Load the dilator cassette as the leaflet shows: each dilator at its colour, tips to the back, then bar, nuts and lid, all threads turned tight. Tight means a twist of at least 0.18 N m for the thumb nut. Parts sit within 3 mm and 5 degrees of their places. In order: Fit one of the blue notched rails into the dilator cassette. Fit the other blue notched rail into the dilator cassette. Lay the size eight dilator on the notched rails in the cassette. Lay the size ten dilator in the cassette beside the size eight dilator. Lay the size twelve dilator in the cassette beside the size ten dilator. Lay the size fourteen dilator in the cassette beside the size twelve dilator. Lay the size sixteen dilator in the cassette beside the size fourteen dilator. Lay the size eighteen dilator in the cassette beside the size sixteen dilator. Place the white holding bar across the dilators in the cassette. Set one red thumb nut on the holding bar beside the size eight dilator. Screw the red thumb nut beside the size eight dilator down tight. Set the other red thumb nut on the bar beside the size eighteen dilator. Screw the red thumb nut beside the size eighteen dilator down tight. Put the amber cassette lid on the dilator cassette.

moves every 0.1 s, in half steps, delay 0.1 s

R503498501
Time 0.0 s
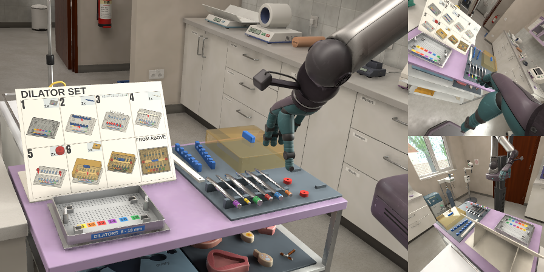C521 R544594479500600500480500598096t515488623i521606624m504606625r487607622l472604602e620485461

hold
Ri501500500r500489501l500498501
R502500499i502500500m501500500r500458494l502476507
Rm502500500r502436467l506446496
Rm502500500r503448447l507438468
Ri501500500r502476456l504462454
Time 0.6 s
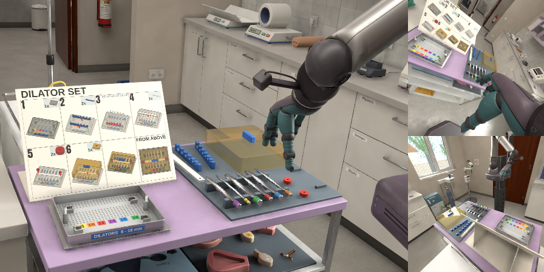C521 R544594479500600500480500598096t515488623i523605624m505606625r488551604l476564606e620485461

Rl502488462
Rl500500484
R503498501t500501500i500499500m500499500r500501495l501500494
R502488503t500512501i500485501m500488500
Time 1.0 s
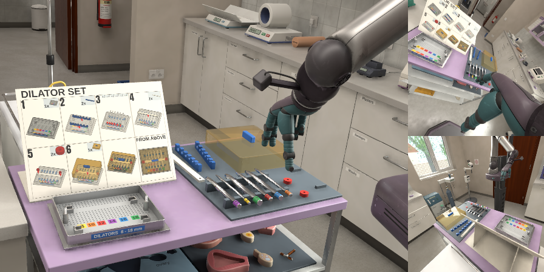C521 R544594479500600500480500598096t515488623i524605624m506606625r490540570l478538561e620485461

R504472509500498500500i500485501
R506460532500490500500t500514501i500487500m500488500r500500499
R510456563500480500500t500512500i500489500m500488500
R512464595500472500500t500513500i500488500m500488500
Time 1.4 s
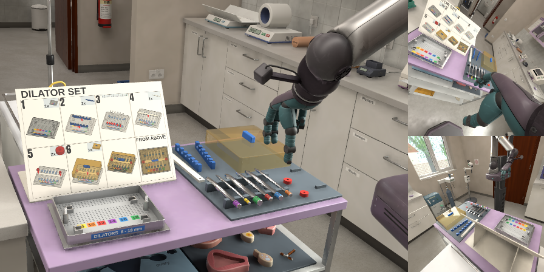C521 R544589482500600500477500597074t515502624i524589625m506593625r490540566l479539559e626484460

R514474617500466500500t500513500i500488500m500488500
R515486629500462500500t500512500i500488500m500488500
R517494632501460502500t500510500i500488500m500488500
R519498631501460502500t500509500i500489500m500488500
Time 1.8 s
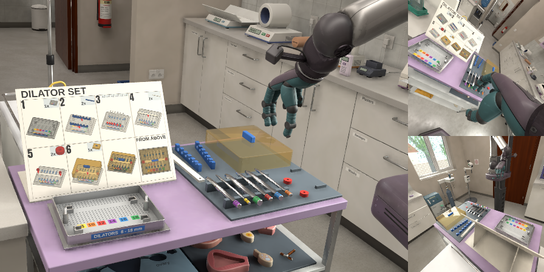C521 R546585498501600499460501592047t515515624i524576625m506579625r490540566l479539559e631484460

R522500629501460502500t500509500i500495500m500490500
R523500623500462500500t500505500i500497500m500495500
R524498618503464501500t500504500m500496500
R525498612503466501500t500502499i500498499m500498499
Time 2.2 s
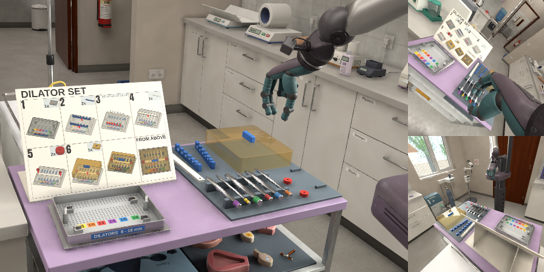C521 R549585523501600498438502578025t515526625i524566626m506566626r490540566l479539559e629484464

R529498610503464501500t501514496i499492498m500492497r500500498l500501499
R531498609501464502500t500505499i500497499m500498499r500500499l500501500
R535498616501462502500t501511497i499495499m500495498r500500498l500500498
R540498620501460502500t499494502i501504501m500504502r500500501l500500501
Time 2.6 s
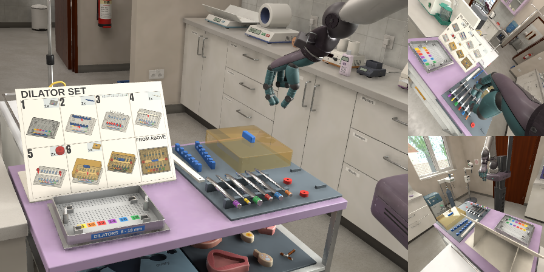C521 R553585542501600499423501564012t516534622i523561624m506561624r490540565l479540559e628486476

R546498623501456502500
R552498624501456502500
R558498622501456502500t500497501
R563498619500456500500
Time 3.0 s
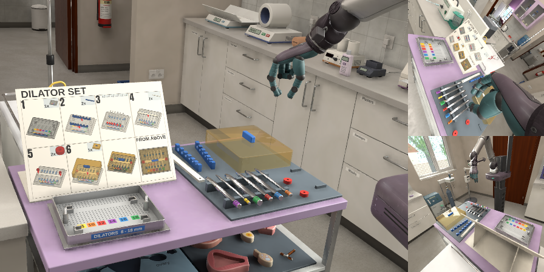C521 R559585561500600499411500546020t515530624i524564625m506564625r490540566l478539559e632490490

R568498616500456500500
R573500612500456500500
R580500608500458500500
R584500603500458500500
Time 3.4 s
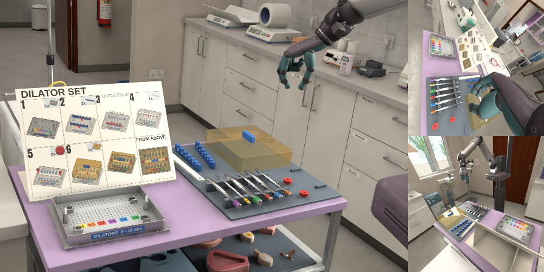C521 R572585584500600499402500518021t515529624i524564625m506565625r490540566l478539559e640503512

R584498593500460500500
R582500582500464500500
R575500568500470500500
R567500554500474500500
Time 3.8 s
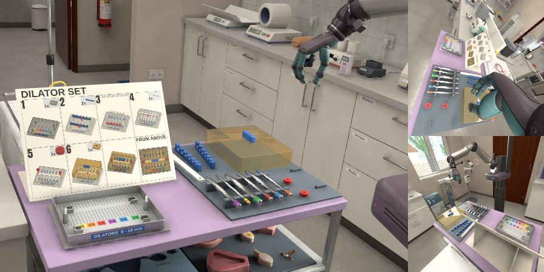C521 R586585600500600499400500495021t515529624i524564625m506565625r490540566l478539559e643517526

R551498538502480499500
R538498525502486499500
R522498512
R510500505500496500500
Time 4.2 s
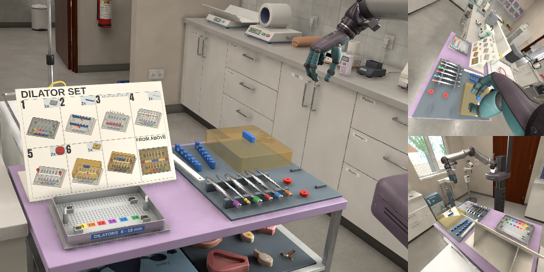C521 R594585608500600500401500483021t515529624i524564625m506565625r490540566l478539559e643524531

hold
hold
hold
hold
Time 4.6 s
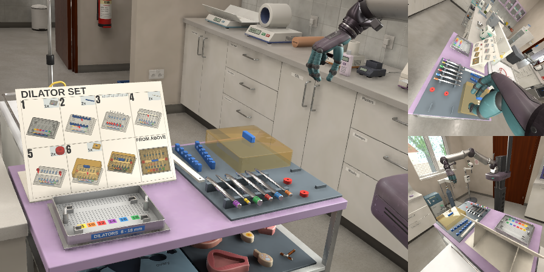C521 R595585608500600500402500482021t515529624i524564625m506565625r490540566l478539559e643525532

R502498496
B501501501
B507506507
B518513516
B530523527
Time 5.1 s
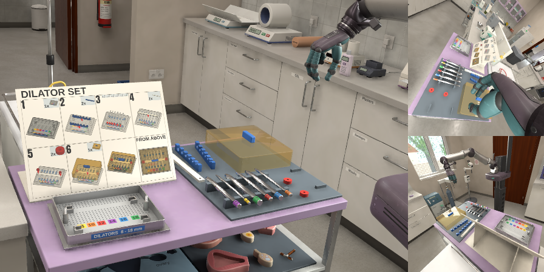C521 R590585609500600500402500480021t515529624i524564625m506565625r490540566l478539559e639525534

B539530535
B546537541
B549540545
B550541547
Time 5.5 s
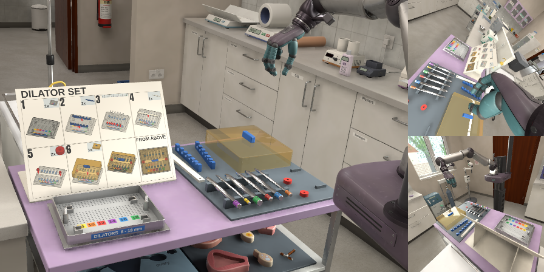C521 R552585617500600500405500469021t515529624i524564625m506565625r490540566l478539559e610525548

B548539546
B544535542
B538530535
B529523526
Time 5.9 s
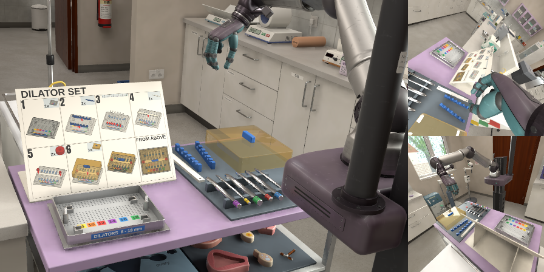C521 R512585620501600500409500458021t515529624i524564625m506565625r490540566l478539559e579525558

B518514517
hold
hold
hold
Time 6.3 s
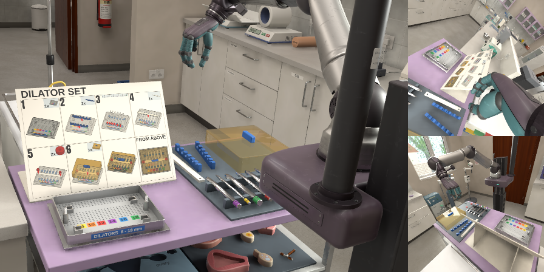C521 R503585620501600500411500455021t515529624i524564625m506565625r490540566l478539559e571524560

hold
hold
hold
hold
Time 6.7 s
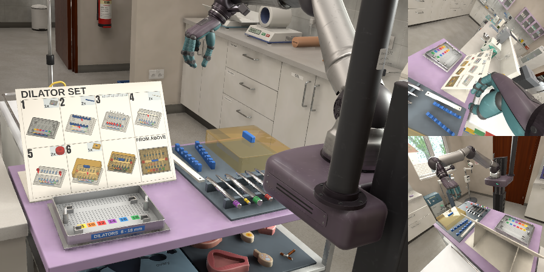C521 R503585620500600500411500455021t515529624i524564625m506565625r490540566l478539559e571525560

hold
hold
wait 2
R502504499
R502512499e497518502
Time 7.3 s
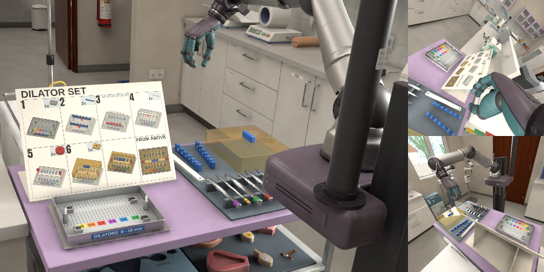C521 R503585620500600500411500455021t515529624i524564625m506565625r490540566l478539559e571525560

R503524498e498530501
R502536496e498542501
R502544496e498550501
R501554497e498556501
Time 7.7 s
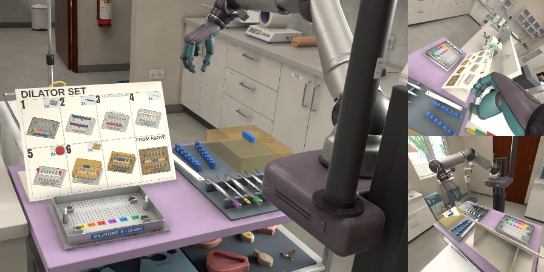C521 R503591620500600500411500455021t515529624i524564625m506565625r490540566l478539559e571531560

R502562499e498560504
R502562499e498558504
R503554498e499554503
R502548496e498552501
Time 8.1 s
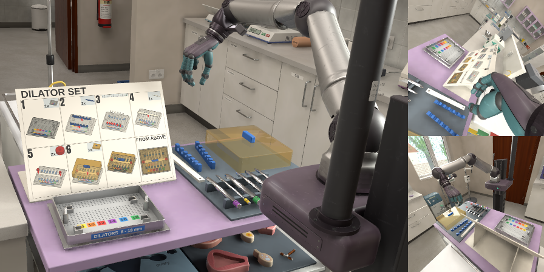C521 R503602620500600500411500455021t515529624i524564625m506565625r490540566l478539559e572540561

R502548496e498554501
R501552497e497556502
R502550499e497556502
R502550499e497556502
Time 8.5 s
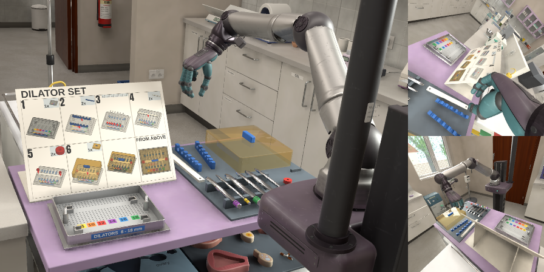C521 R503611620500600500411500455021t515529624i524564625m506565625r490540566l478539559e572549560

R503548498e498556501
R502552496e498558501
R501554497e498560501
R502556499e499560503
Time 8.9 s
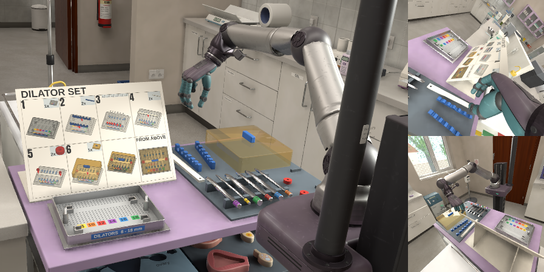C521 R504620620500600500411500455021t515529624i524564625m506565625r490540566l478539559e572558560

R502552499e497558502
R502550499e498556501
R502550499e498556501
R501552497e498554501
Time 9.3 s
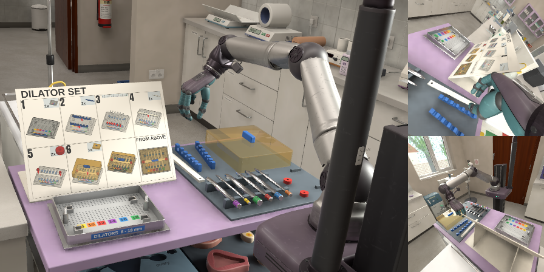C521 R503628620500600500411500455021t515529624i524564625m506565625r490540566l478539559e572565560

R503548498e498554501
R503550498e498554501
R503548498e498554501
R502550499e498556501
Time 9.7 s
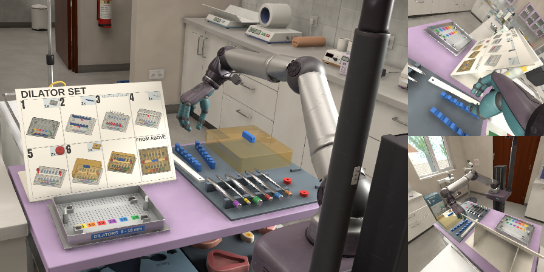C521 R504638620500600500411500455021t515529624i524564625m506565625r490540566l478539559e572576560

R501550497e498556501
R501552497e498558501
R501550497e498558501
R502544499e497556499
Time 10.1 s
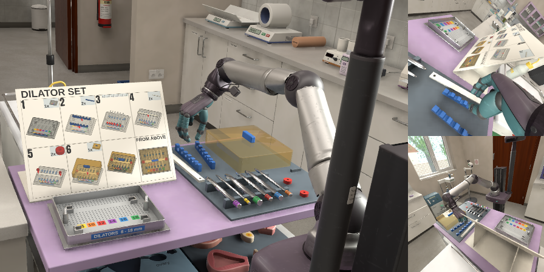C521 R503646620500600500411500455021t515529624i524564625m506565625r490540566l478539559e572583560

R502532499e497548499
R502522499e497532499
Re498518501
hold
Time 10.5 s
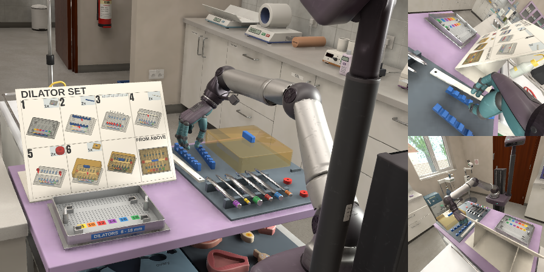C521 R503651620500600500411500455021t515529624i524564625m506565625r490540566l478539559e571591560

hold
hold
R495500508504500502500
R489498519509500503500
R483498528514500507500
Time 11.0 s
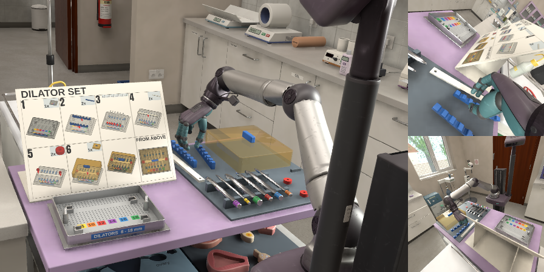C521 R503652621499600502411500455021t515529624i524564625m506565625r490540566l478539559e571592561

R480498532515500509500
R484498527514500507500
R487498520510500505500
R492500510
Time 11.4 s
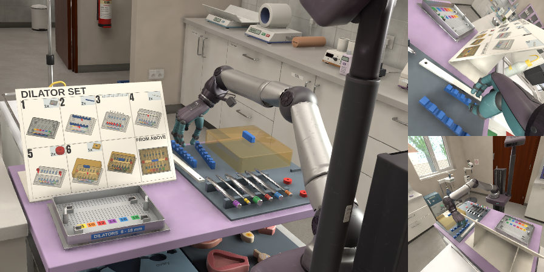C521 R500651626496599509411500455021t515529624i524564625m506565625r490540566l478539559e570594561

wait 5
R503498498
hold
R503496498
hold
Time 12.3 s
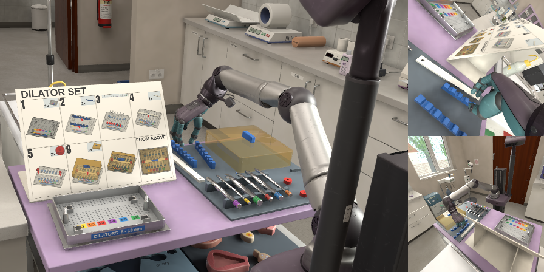C521 R499651627495599511411500455021t515529624i524564625m506565625r490540566l478539559e569595562

hold
hold
R502516496
R501534497
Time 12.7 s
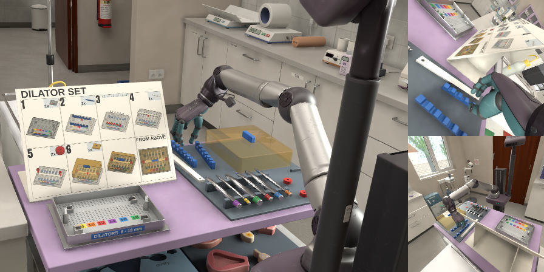C521 R499652627495599511411500455021t515529624i524564625m506565625r490540566l478539559e569595562

R502548499
R502550499
R502544499
R502532496
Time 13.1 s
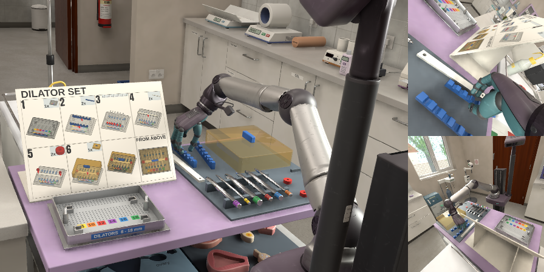C521 R499660627495599510411500455021t515529624i524564625m506565625r490540566l478539559e570596563

R502518499
R502508499
hold
hold
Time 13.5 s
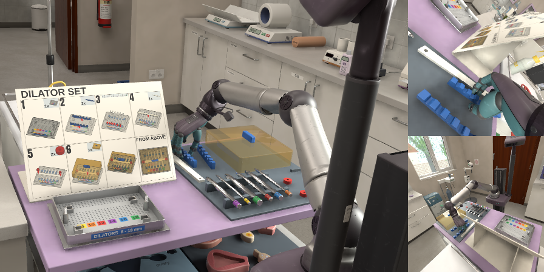C521 R499663627495599511411500455021t515529624i524564625m506565625r490540566l478539559e570597563

hold
Rt500506500i500496500m500495500
hold
Rt500506500i500496500m500495500
Rt500505500i500495500m500494500
Rt500505500m500494500
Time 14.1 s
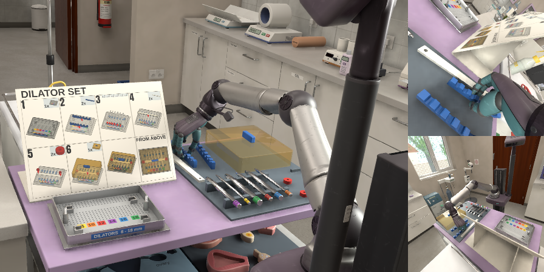C521 R499663627495599511411500455011t515534625i524561625m506560626r490540566l478539559e570597563

Rt500500499i500495500m500500499
Rt500505498i499499499m500497498
Rt501511496i499497498m500495497r500500498l501500498
Rt502516495i498495498m500492497r500500497
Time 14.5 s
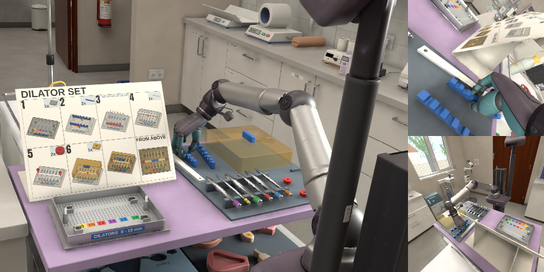C521 R499663627495599511411500455009t515534624i524559625m506559625r490540566l478539559e570597563

Rt502516495i499494498l501500497
R502488496r500500497
R501472497i499493498r500500497l501500498
R504450488501504502500t501514495l500500498
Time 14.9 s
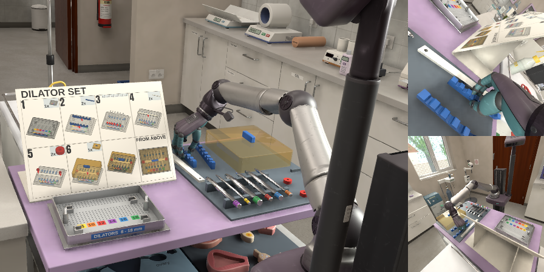C521 R499662627495599511411500455007t515536624i524559625m507558626r490540563l479539556e570597563

R509434470501510502500r500500497l500500498
R519436442501520502500
R529452412500532500500r500501497l500501498
R533474390500540500500
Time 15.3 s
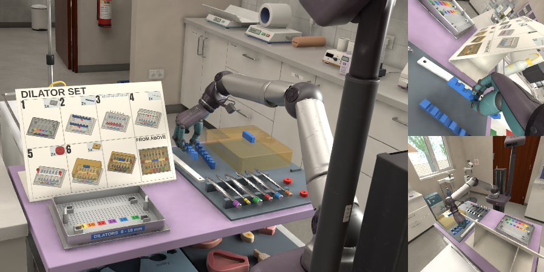C521 R500653623495599511408500460007t515536624i524559625m507558626r490540560l479540554e574588558

R536488376500546500500
R530496370500548500500m499492496r500501498l500501498
R520500365500552500500
R502502365498554501500
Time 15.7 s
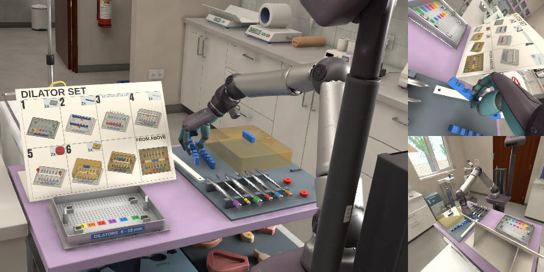C521 R506650601498599513401500488007t515536624i524559625m506558626r490541557l478541552e584563533

R481502369500556500500r499501499
R462502379500556500500
R443500394499554498500
R430500407500550500500
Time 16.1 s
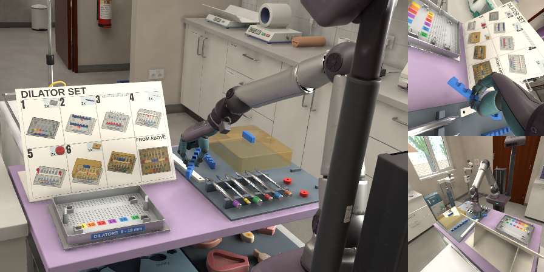C521 R503650580503599512402500522007t515536624i524559625m506558625r490542556l478541551e580554513

R424498423498544501500
R420498433499540503500
R418496441498536501500
R414496441500536500500
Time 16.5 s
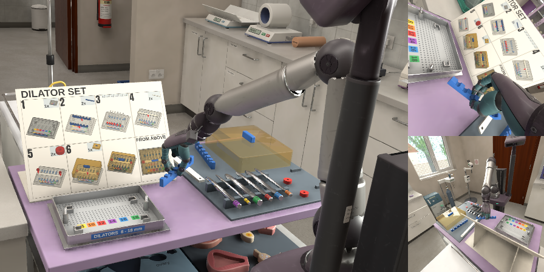C521 R490651567506599511411500546007t515536624i524559625m506558625r489542556l478541551e571553503

R410496442501538502500
R403498439501542502500
R395498435501544502500
R390498431501546502500
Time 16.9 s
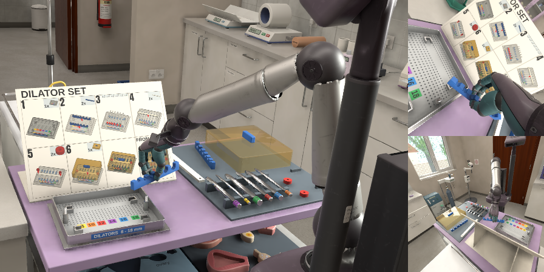C521 R474651557508599509424500565007t515536624i524559625m506558625r489542556l478541551e557555497

R389500429501546502500
R397504434501544502500
R406510440500540500500
R425520451500534500500
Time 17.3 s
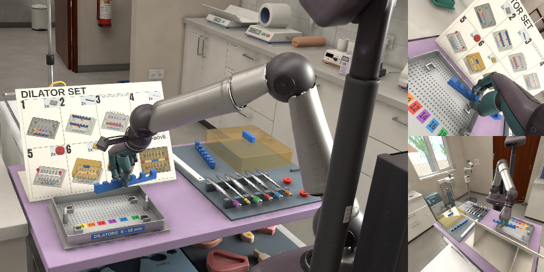C521 R455651545510599507444500583007t515536624i524559625m506558625r489542556l478541551e541562491

R444528462500526500500
R468532476501516502500
R484530487
hold
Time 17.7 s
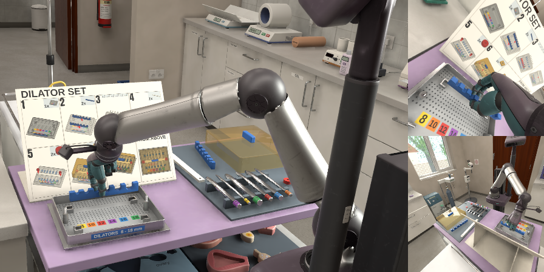C521 R446655539511599506456500590007t515536624i524559625m506558625r489542556l478541551e533568488

R501508497
hold
hold
R503498501
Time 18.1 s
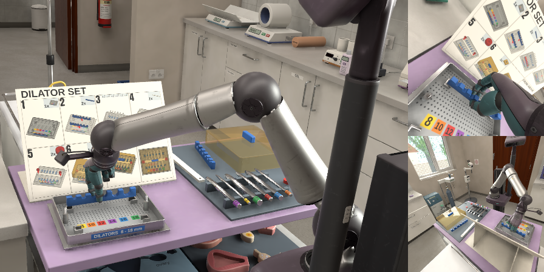C521 R445658539511599506457499590007t515536624i524559625m506558625r489542556l478541551e531569487

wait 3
R503496501
Rt500514495m500493497r500501499
hold
R503498501
hold
